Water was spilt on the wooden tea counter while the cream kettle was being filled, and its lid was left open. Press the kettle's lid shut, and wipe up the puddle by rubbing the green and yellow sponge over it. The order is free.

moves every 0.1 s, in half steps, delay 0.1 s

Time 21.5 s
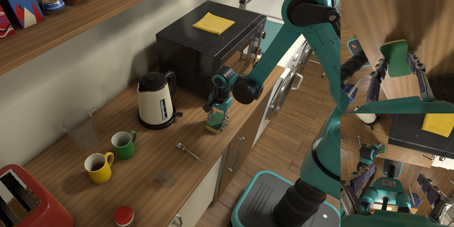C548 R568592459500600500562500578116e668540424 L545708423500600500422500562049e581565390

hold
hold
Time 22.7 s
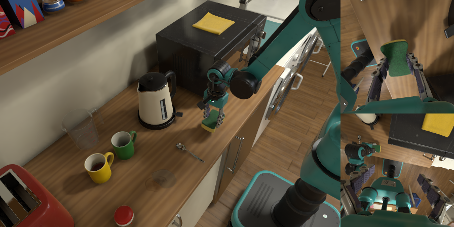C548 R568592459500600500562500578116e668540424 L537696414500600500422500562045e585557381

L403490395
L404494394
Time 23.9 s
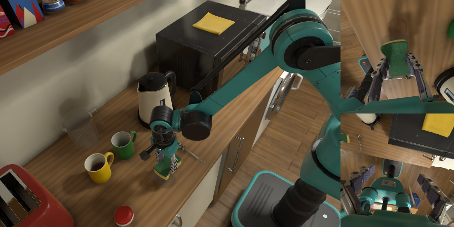C548 R567592459500600500562500578116e668540424 L488699363501600500422500562045e563568356

L481552478
L495530490
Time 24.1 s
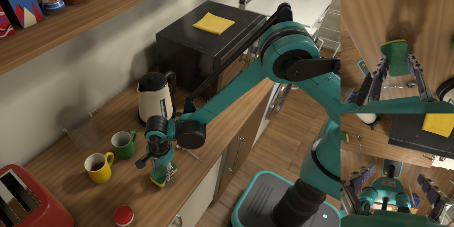C548 R567592459500600500562500578116e668540424 L485705360500600500422500562045e559573354

hold
hold
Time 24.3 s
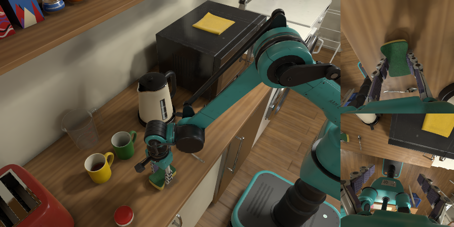C548 R567592459500600500562500578116e668540424 L484708359500600500422500562045e557576354

hold
hold
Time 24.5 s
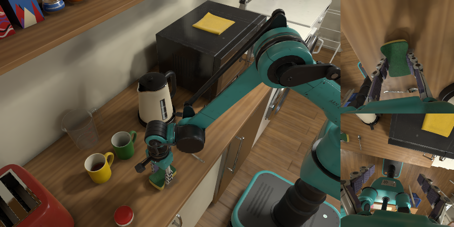C548 R568592459500600500562500578116e668540424 L484708359500600500422500562045e556576354

L500498500
L497498501
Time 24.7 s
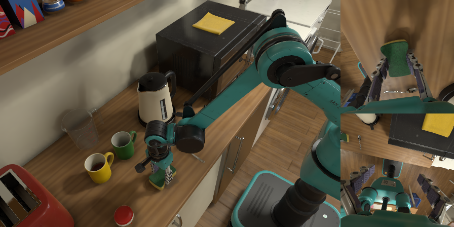C548 R567592459500600500562500578116e668540424 L484708359500600500422500562045e556576354

L492498502500502500500
L488498507
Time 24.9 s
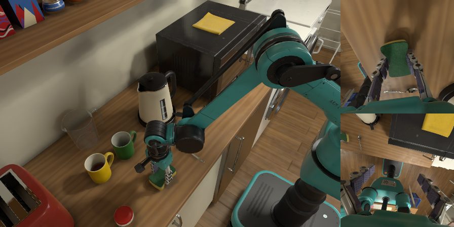C548 R568592459500600500562500578116e668540424 L484708359500600500422500562045e556576354

L491498511
L502498511
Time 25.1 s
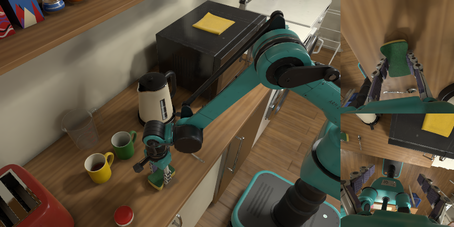C548 R568592459500600500562500578116e668540424 L483708360500600500422500563045e556577354

L515500507
L528498494
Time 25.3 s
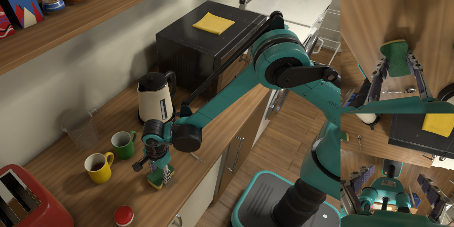C548 R567592459500600500562500578116e668540424 L483708360500600500422500563045e556577354

L536498480
L533498464
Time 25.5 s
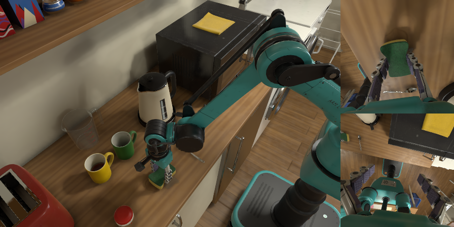C548 R567592459500600500562500578116e668540424 L485708360500600500422500563045e556576354

L521498456
L496498462
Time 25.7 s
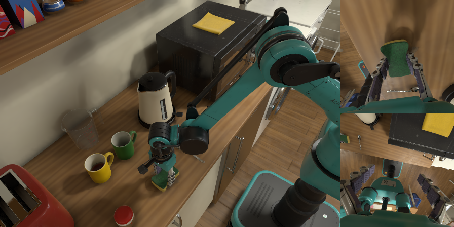C548 R568592459500600500563500578116e668540424 L487708357500600500422500563045e557575353

L471498474
L451500499
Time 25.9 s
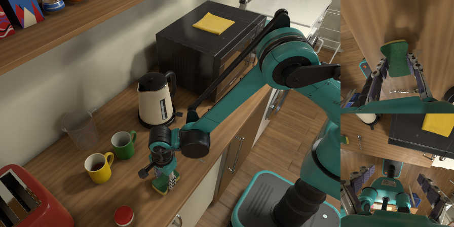C548 R568592459500600500562500578116e668540424 L487708354500600500422500563045e557575351

L439500521
L443498544
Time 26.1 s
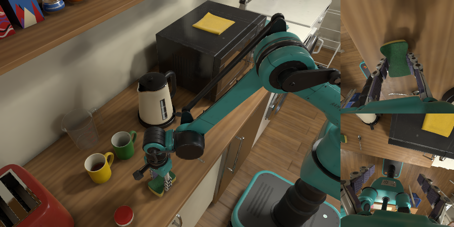C548 R568592459500600500562500578116e668540424 L482708353501600500422501563045e556577351

L456498557
L488500559
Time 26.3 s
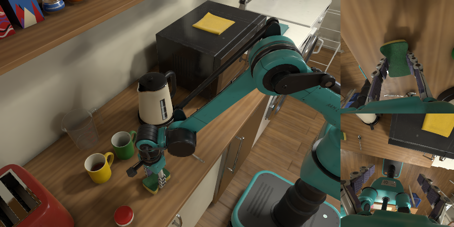C548 R567592459500600500562500578116e668540424 L477708357501600500422501563045e554579352

L519500548
L548498526
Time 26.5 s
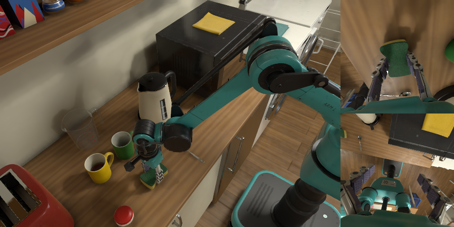C548 R567592459500600500562500578116e668540424 L476708362500600499422501563045e553581355

L567498500
L571498474
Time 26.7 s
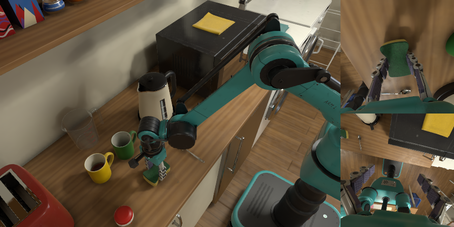C548 R567592459500600500562500578116e668540424 L480708364499600500422500563045e555579356

L567498455
L550498440
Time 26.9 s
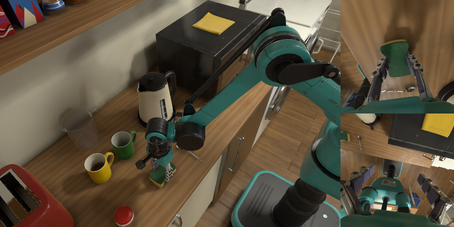C548 R568592459500600500563500578116e668540424 L486708361499600500422499563045e557576355

L530498434
L497498441
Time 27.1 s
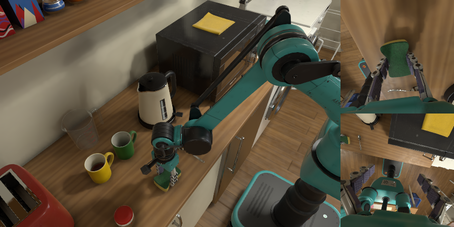C548 R568592459500600500562500578116e668540424 L490708356499600500422499563045e558574353

L468500458
L445500486
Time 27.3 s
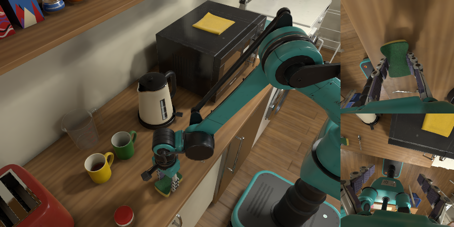C548 R568592459500600500562500578116e668540424 L489708351500600500422500563045e558574350

L433500512
L432498535
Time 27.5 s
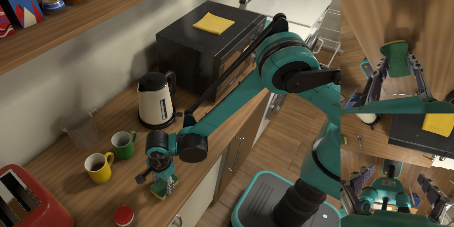C548 R568592459500600500562500578116e668540424 L484708350501600500422501563045e556576349

L441500552
L459500564
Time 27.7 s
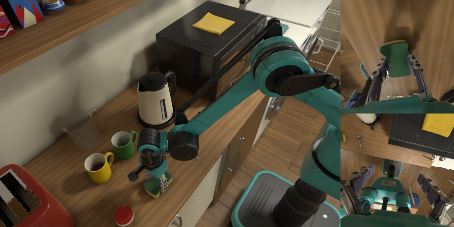C548 R567592459500600500562500578116e668540424 L479708353501600500422501563045e554579350

L481498571
L513500558
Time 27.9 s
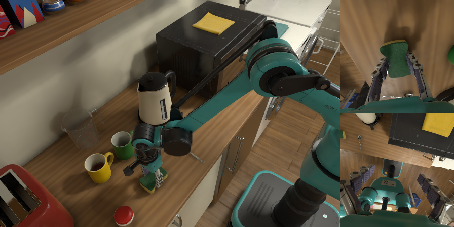C548 R567592459500600500562500578116e668540424 L475708358501600499422501563045e553581353

L543500540
L565498510
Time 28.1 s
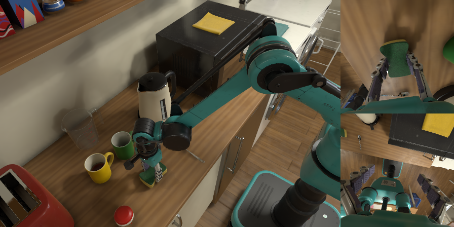C548 R567592459500600500562500578116e668540424 L476708363500600499422501563045e553581355

L571498489
L554498482
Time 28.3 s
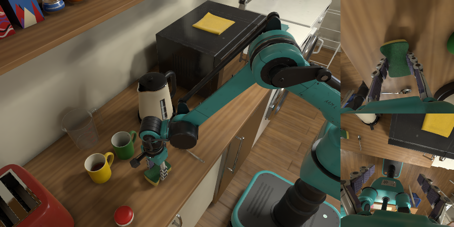C548 R567592459500600500562500578116e668540424 L481708364499600500422500563045e555578356

hold
hold
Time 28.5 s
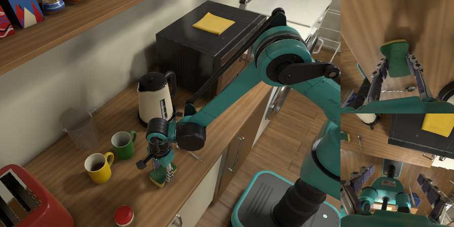C548 R568592459500600500563500578116e668540424 L486708362499600500422499563045e557576355

hold
L504498500
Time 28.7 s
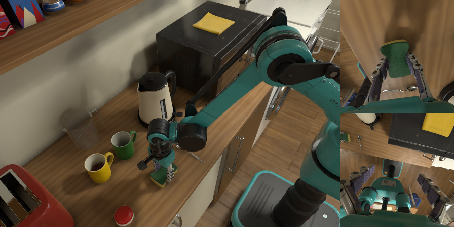C548 R567592459500600500563500578116e668540424 L486708362500600500422500563045e557576355

hold
L508488503
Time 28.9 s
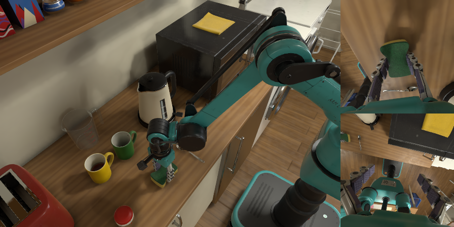C548 R567592459500600500562500578116e668540424 L486708362500600500422500563045e557576355

L510472506
L520448520
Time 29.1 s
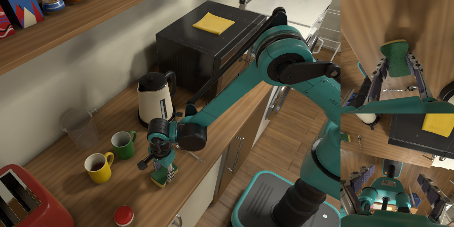C548 R567592459500600500562500578116e668540424 L486708362500600500422500563045e557575355

L536428537
L558426558
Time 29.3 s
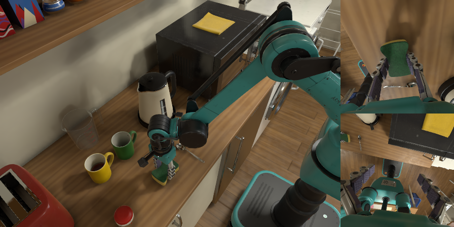C548 R567592459500600500562500578116e668540424 L488703363500600500422500563045e559573355

L576444577
L590466593
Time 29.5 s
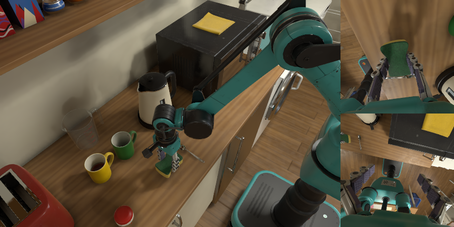C548 R567592459500600500562500578116e668540424 L493697368500600500422500563045e564567357

L595484601
L596492602
